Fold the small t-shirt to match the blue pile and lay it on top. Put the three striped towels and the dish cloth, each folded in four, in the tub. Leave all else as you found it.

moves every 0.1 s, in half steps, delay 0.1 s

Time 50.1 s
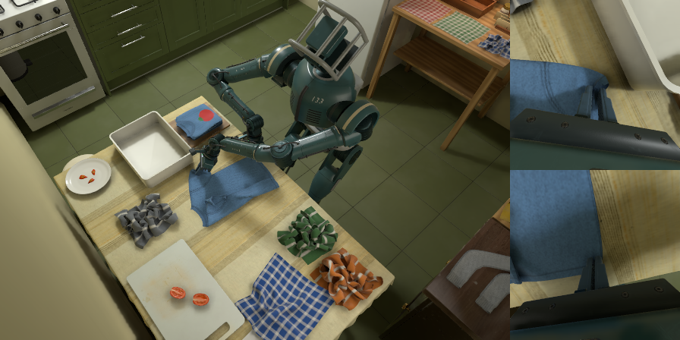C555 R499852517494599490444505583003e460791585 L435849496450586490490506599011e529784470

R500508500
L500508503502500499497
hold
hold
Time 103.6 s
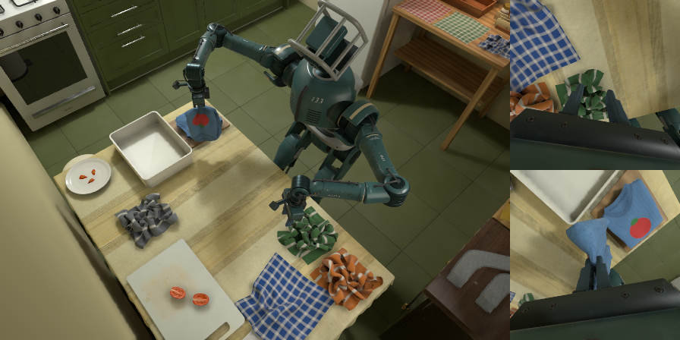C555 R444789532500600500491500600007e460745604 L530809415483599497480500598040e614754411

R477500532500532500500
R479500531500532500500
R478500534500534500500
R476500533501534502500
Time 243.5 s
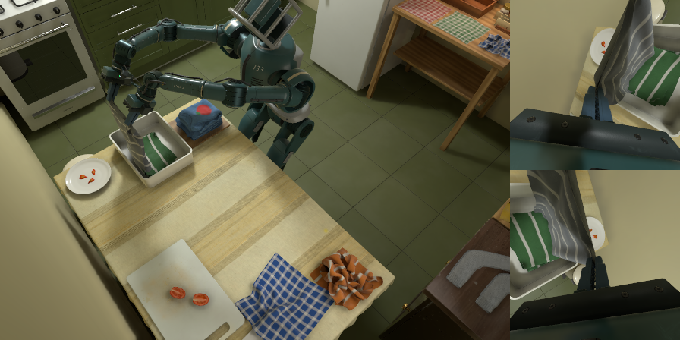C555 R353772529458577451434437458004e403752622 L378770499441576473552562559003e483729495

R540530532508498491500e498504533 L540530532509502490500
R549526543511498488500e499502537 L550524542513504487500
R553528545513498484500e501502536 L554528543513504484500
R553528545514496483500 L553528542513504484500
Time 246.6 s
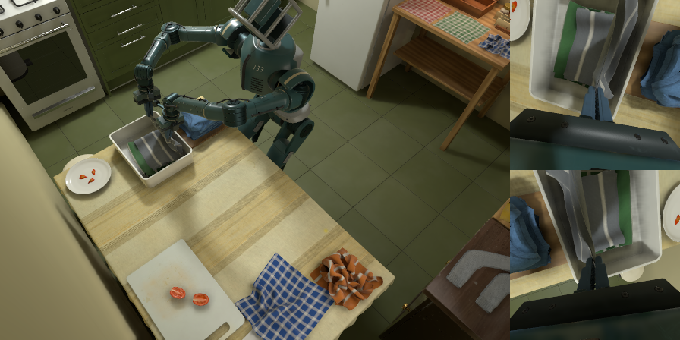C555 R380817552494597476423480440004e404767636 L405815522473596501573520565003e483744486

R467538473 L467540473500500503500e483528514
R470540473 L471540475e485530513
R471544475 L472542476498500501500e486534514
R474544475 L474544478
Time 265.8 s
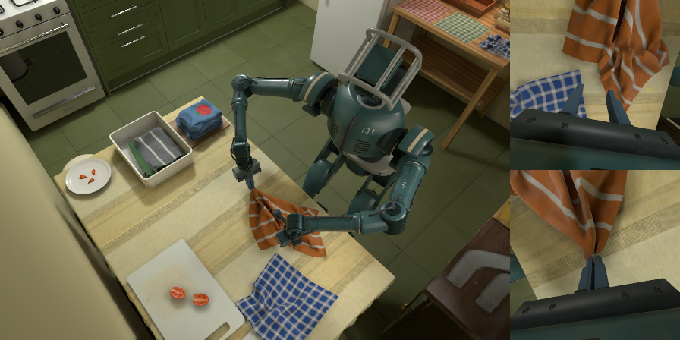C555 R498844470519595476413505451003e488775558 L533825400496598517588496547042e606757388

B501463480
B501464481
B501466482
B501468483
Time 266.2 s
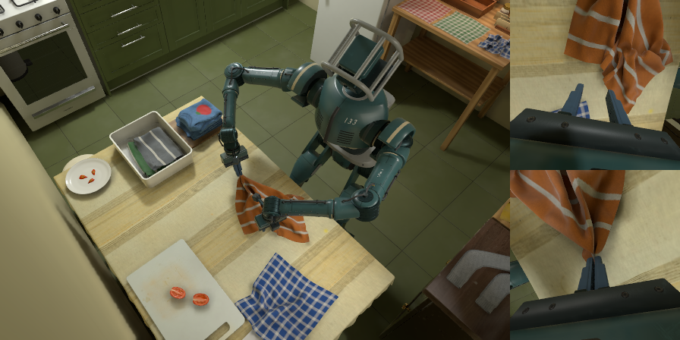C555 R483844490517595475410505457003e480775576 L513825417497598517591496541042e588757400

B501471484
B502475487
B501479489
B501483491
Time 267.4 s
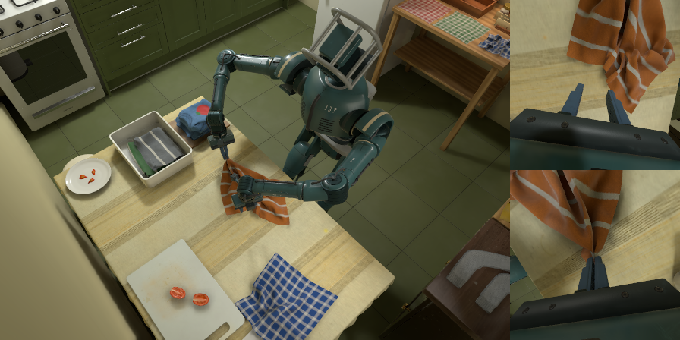C555 R469844511516595474407505463003e472775597 L493825437498598517594496535042e567757414

L476522512501502502500
L463532518
L457538523503502500500
L454540526503504500500
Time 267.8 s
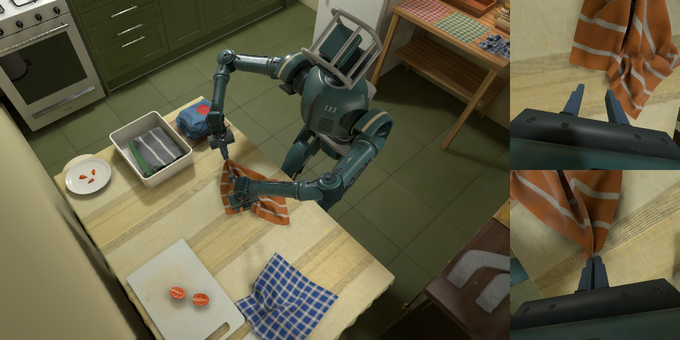C555 R469844511516595474407505463003e472775597 L489829439498598518594496534039e563760417

L455540524
L458536522501502502500
L464530519501502502500
L472522513501502502500
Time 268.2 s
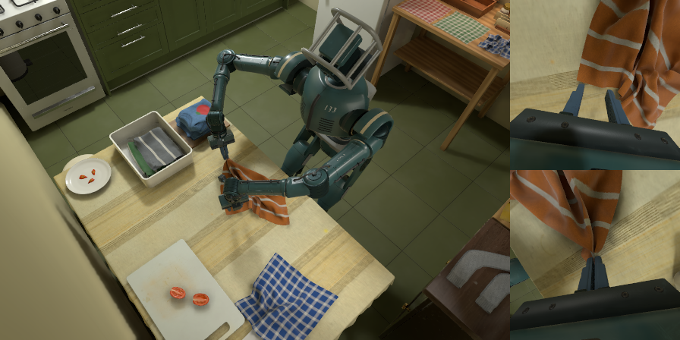C555 R469844511516595474407505463003e472775597 L480837444499598520594495532039e553768427

L481516508
L491510505
hold
hold
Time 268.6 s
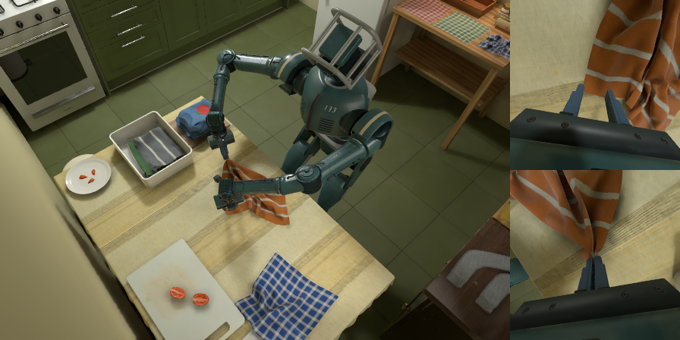C555 R469844511516595474407505463003e472775597 L475841447498598521595495531039e549771433

hold
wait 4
L499506498
L497516500
L497526500
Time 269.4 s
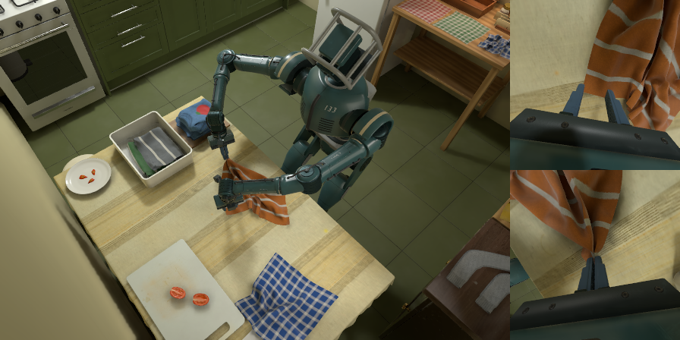C555 R469844511516595474407505463003e472775597 L475842446498598520595495531039e549771433

L497530500
L497528500
L496524501
L497518500
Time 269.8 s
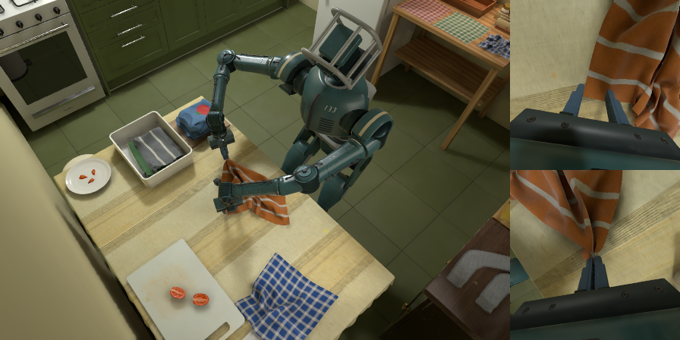C555 R469844511516595474407505463003e472775597 L474847446498598521595495531039e548775436

L498512501
L500506500
hold
L500504500
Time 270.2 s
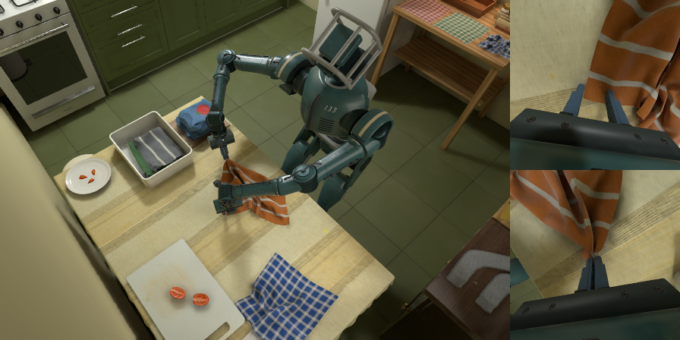C555 R469844511516595474407505463003e472775597 L474850446498598520595495531039e548777437

hold
L500504500500500500494
L501504502
L507504502502500499494e505492493
L511504504
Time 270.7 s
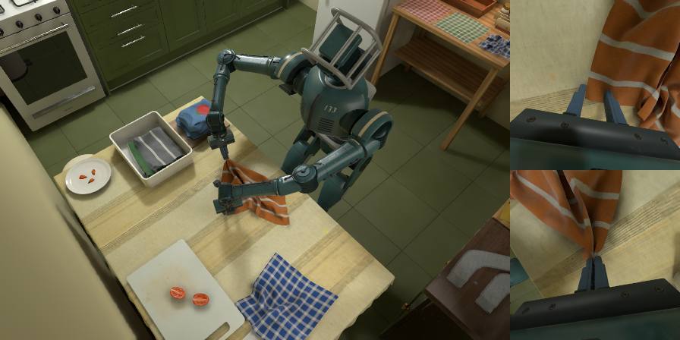C555 R469844511516595474407505463003e472775597 L473850446497598520595496532033e548777437

L511504504502500499494
L508506504
L508506504499500498494
hold
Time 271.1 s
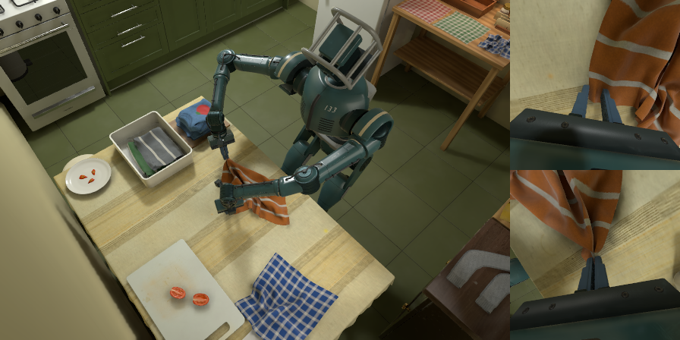C555 R469844511516595474407505463003e472775597 L475850447497598521595496532019e549775435

L504506502502500499494
hold
L500506500500500500497
hold
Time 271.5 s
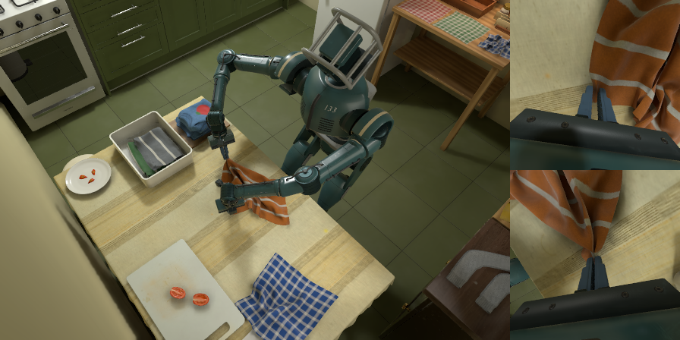C555 R469844511516595474407505463003e472775597 L476850447498598521595496532007e549775434

L499506498500500500497
hold
hold
hold
R499488496 L500484500
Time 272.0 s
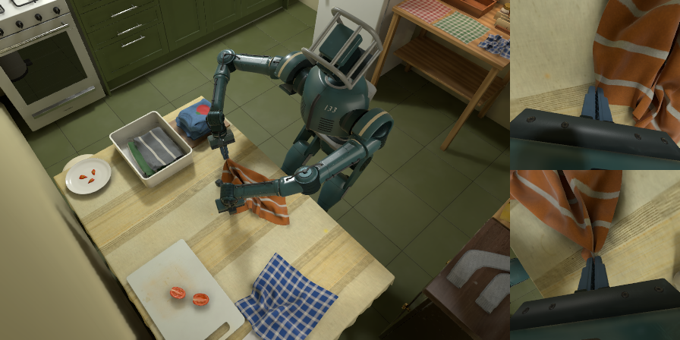C555 R469844511516595474407505463003e472775597 L476850447498598521595496531002e549775435

R497476490 L502460499
R490458482497496503500 L505436493498496504500
R484444477497494505500 L509422490498492507500
R478436474495494507500 L516418482498490507500e537438451
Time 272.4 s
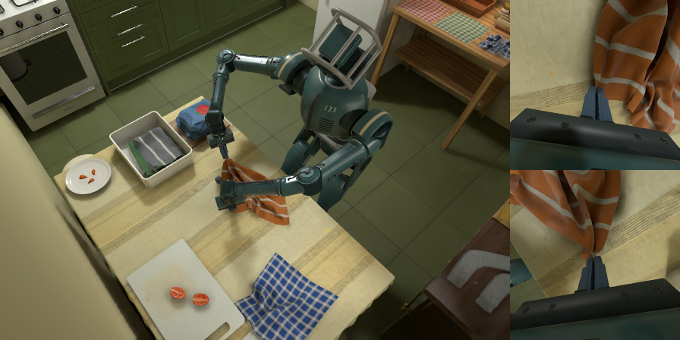C555 R468839509515595473408504462003e471774597 L476843447496598520595497532002e551771430

R476432471495494507500 L522420476498490507500
R476432471495492507500 L525422474498488507500
R477430467494492508500 L525422474496488508500
R482430463494494508500 L524422472495488509500
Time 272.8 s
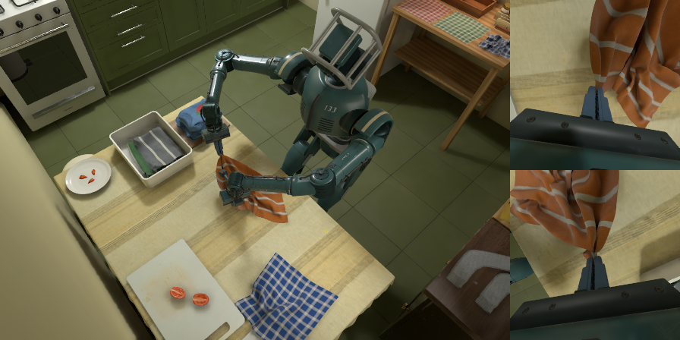C555 R463825503512595471410498457003e469771593 L480825442489598517592503540002e559759420

R482430460492496509500 L524424472495486509500e547446472
R486430455492496509500 L527426470495486509500
R490430454492494509500e489474468 L527428470493486511500
R490428451491494510500 L527428470493486511500
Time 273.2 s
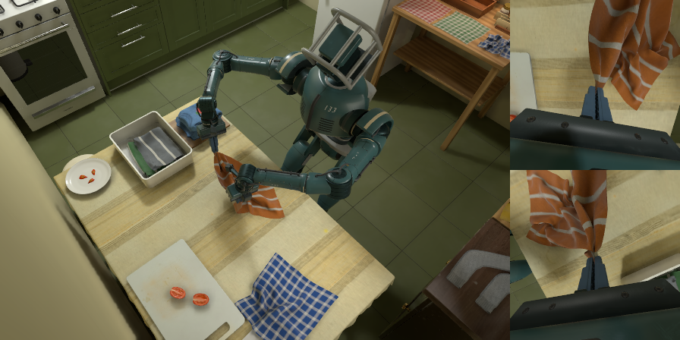C555 R459810494507594466412490454003e467767587 L486809436480597512587512548002e570748413

R492428450491494510500 L526428468495486509500
R493430451492496509500 L523428468495486509500
R493428451492496509500 L522428466493486511500e545462491
R496428454491496510500 L519428466492488512500
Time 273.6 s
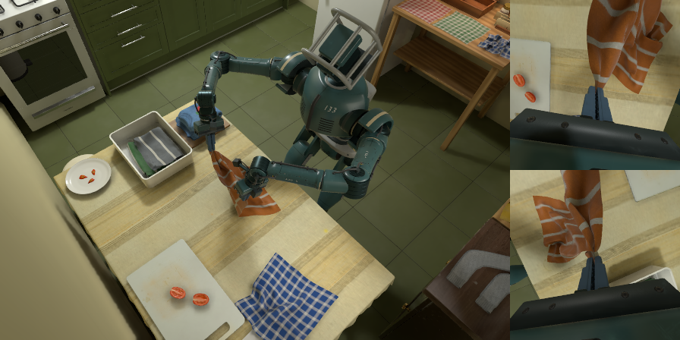C555 R457794484502592461415481451003e464762578 L491793429472596505580520556002e580740409

R497424453489498512500 L517426465492490512500
R500424453491500510500 L516424460492492512500
R503426453492502512500 L515426459491492510500
R503426453492502512500e505460459 L511424460491492510500e531472503
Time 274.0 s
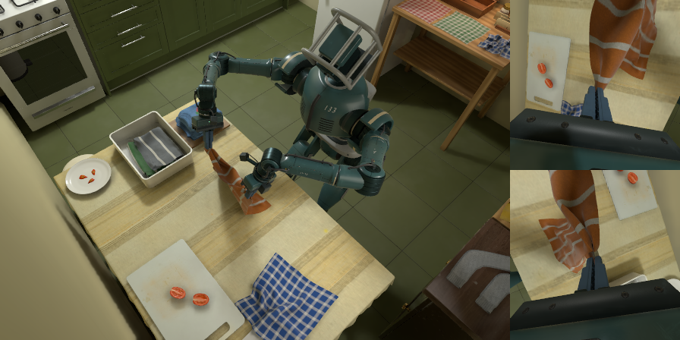C555 R457781475497589455417473451003e464756569 L495779423464593498574530560002e589734408

R503424456492502512500e506458461 L508424460492492512500e525470505
R498422457489500512500e508460462 L505422462490492513500
R492422460489500512500 L499424464490492513500
R481424461489504512500 L489424468487492513500
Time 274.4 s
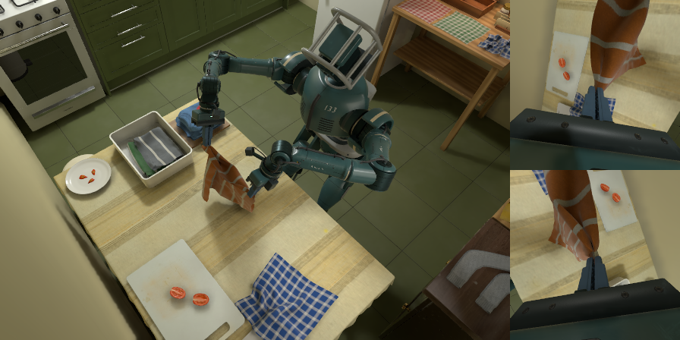C555 R457762464488585449420461454003e465747560 L497761413455589489567541562002e595728409

R472426463489506515500 L480426470487494513500
R469436469489504515500 L473436473489496512500
R468446474491504510500 L468448474492498512500
R473462481494504508500 L472464479492498509500
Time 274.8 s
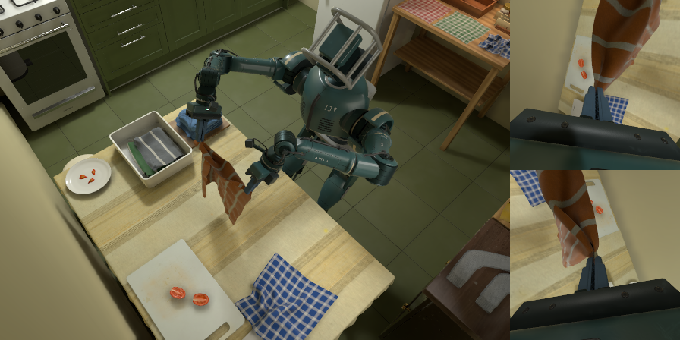C555 R452747457479580444423451459003e468740553 L494745407448583480559552562002e594724411

R481476487495504507500 L479474484495498507500
R489488493 L488486492
L496496498498500501500
hold
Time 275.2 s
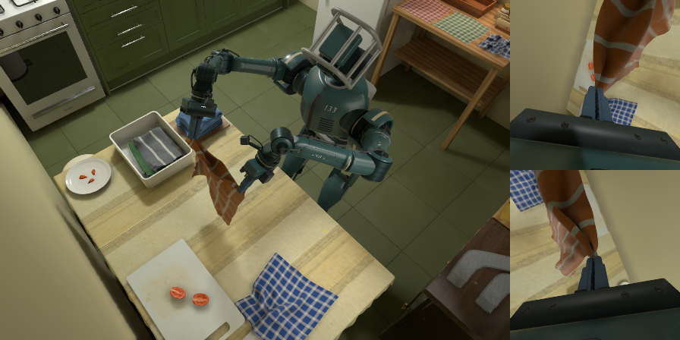C555 R448741454474577441424446463003e469738550 L489739403444580477556557561002e590722413

hold
hold
hold
hold
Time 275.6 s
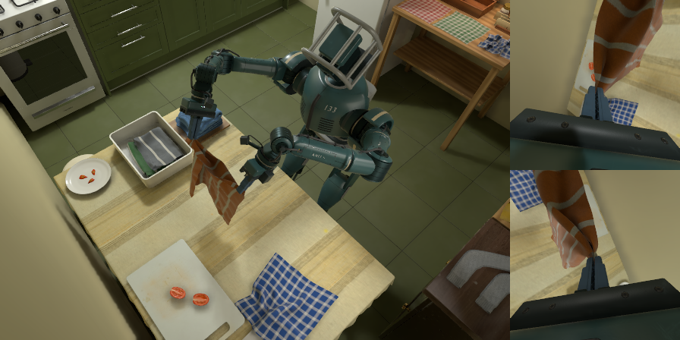C555 R448741454474577441424446463003e469738550 L489740403444580477556557560002e590723413

L500500503
hold
hold
hold
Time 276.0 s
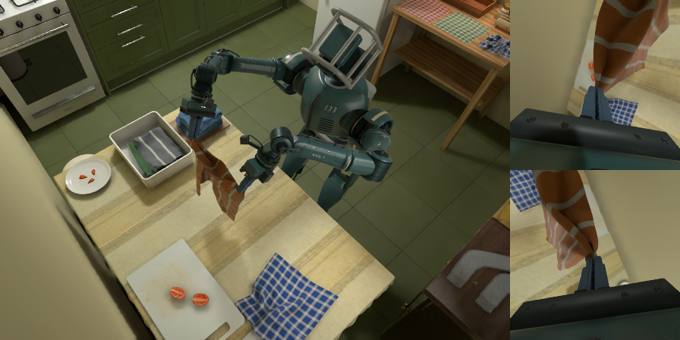C555 R448741454474577441424446463003e469738550 L489740404444580477556557560002e590722413

hold
hold
hold
hold
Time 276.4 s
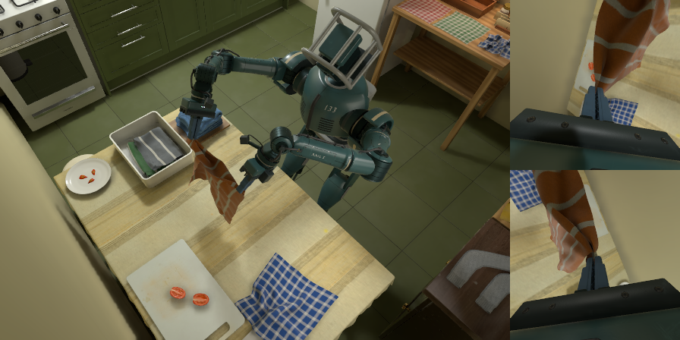C555 R448741454474577441424446463003e469738550 L489740404444580477556557560002e590722413

hold
hold
hold
hold
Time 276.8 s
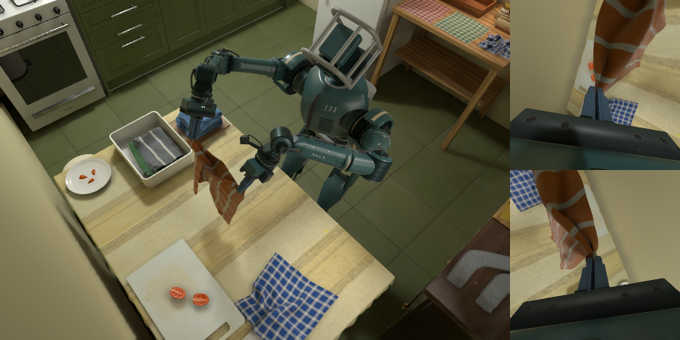C555 R448741454474577441424446463003e469738550 L489740404444580477556557560002e590722413

hold
hold
hold
hold
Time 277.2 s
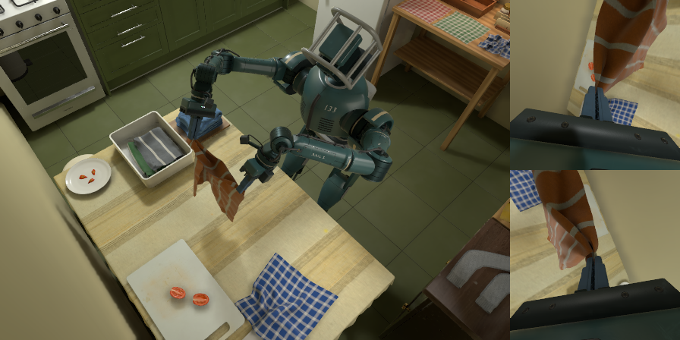C555 R448741454474577441424446463003e469738550 L489740404444580477556557560002e590722413

hold
hold
hold
hold
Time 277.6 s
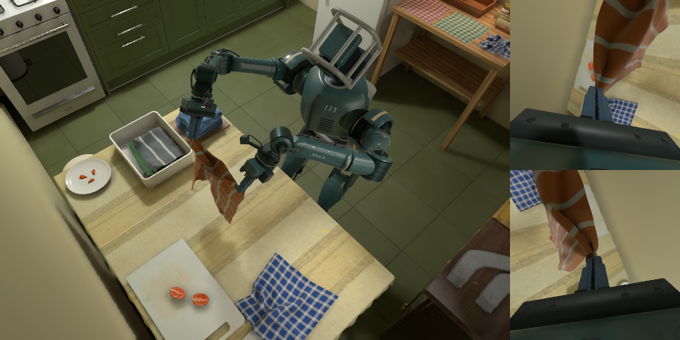C555 R448741454474577441424446463003e469738550 L489740404444580477556557560002e590722413

hold
hold
hold
hold
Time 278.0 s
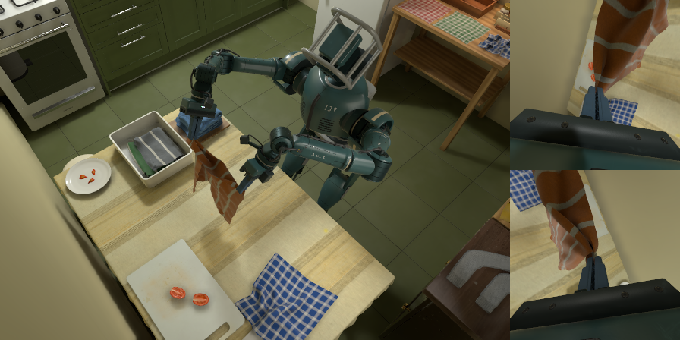C555 R448741454474577441424446463003e469738550 L489740404444580477556557560002e590722413

hold
hold
hold
hold
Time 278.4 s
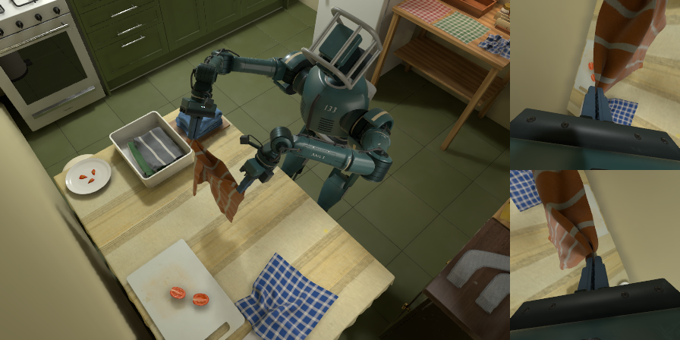C555 R448741454474577441424446463003e469738550 L489740404444580477556557560002e590722413

hold
hold
hold
hold
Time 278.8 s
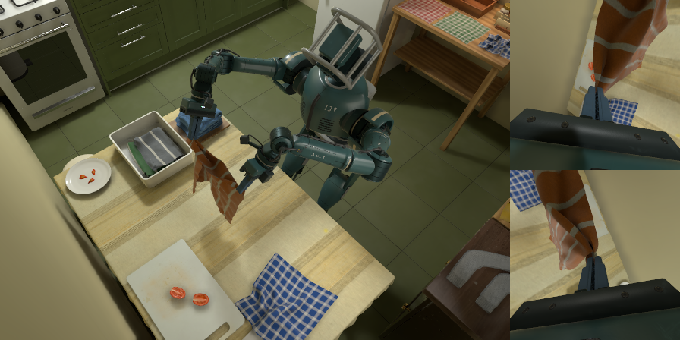C555 R448741454474577441424446463003e469738550 L489740404444580477556557560002e590722413

hold
hold
R503502503507500502500 L504502502500500497500
R506504508515498503500 L508504504502500493500e499492506
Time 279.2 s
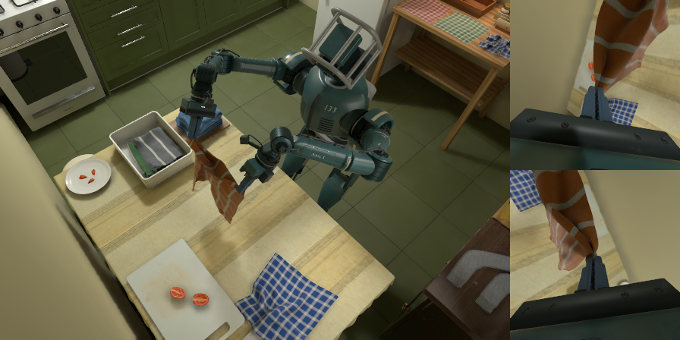C555 R448741454474577441424446463003e469738550 L489740404444580477556557560002e590722413

R509504511524498506500 L512504505504502489500
R510506512528498508500 L515504508503502487500
R512508514530500508500 L516504510504502486500
R512506514530500508500 L516504507504502486500
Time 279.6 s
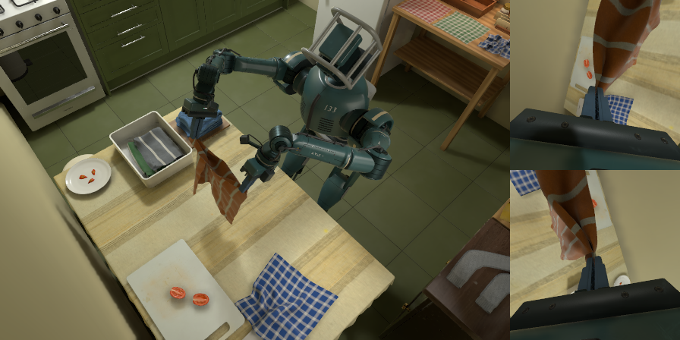C555 R449742456471584454427450454003e471734546 L492741405450584479561552560002e590721414

R512506514530498508500 L515506508504502486500
R512506514529498507500e522474474 L515506508504502486500
R510506512526498507500 L515506508503502487500
R509504511522498508500 L514504507502500490500
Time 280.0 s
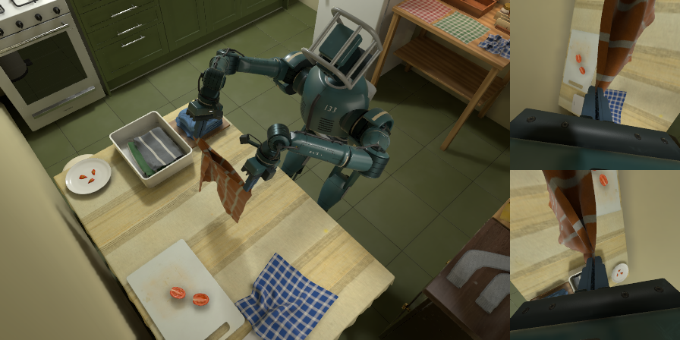C555 R452743459467590473430457443003e475729540 L495742407458589482566544561002e588721415

R506502508518500506500 L511502504501500492500
R504500505513500503500 L507502502502500493500
hold
R501502502
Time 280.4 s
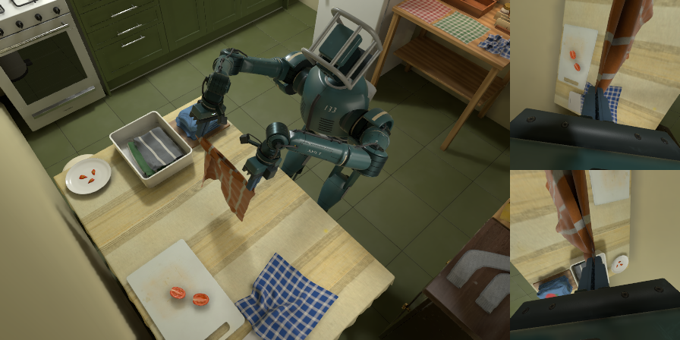C555 R454744460464592485432463437003e479727536 L497742408464592483569538561002e587720416

hold
hold
hold
hold
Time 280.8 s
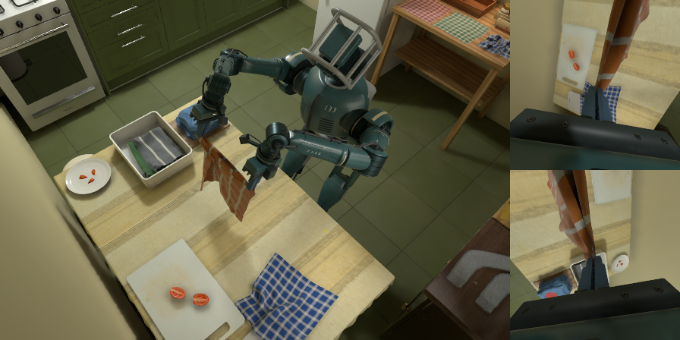C555 R454744461464592485432463437003e478727536 L497743408464592483569538561002e587720416

hold
hold
L500500500
hold
